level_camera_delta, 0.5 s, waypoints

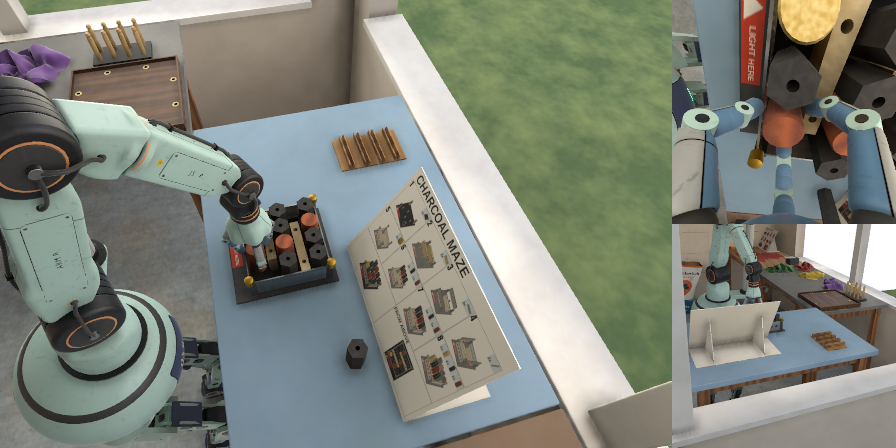R -172 852 482, -1 100 -1, 100 1 -9, 47, tips 0 -32 146, 27 15 146, -27 15 146. Base. Camera 932, 1 84 55, 100 -1 0

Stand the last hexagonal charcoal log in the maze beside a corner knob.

R506454493500500500509t500496500i504502500m496502500 B500500500
